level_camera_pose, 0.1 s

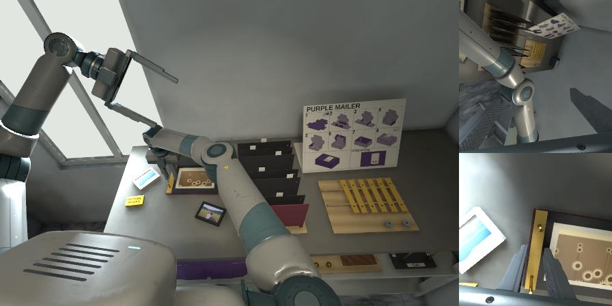R -322 880 672, 0 100 1, 100 0 -3, 30. L -210 394 557, 83 54 -15, 55 -72 42, 127. Base. Camera 907, -5 74 67, 100 6 0
R419720418500600501600500497030 L447598389583554485555428542127 B500500500

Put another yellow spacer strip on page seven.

R419720418500600501600500497035 L447598389582554485555428542127
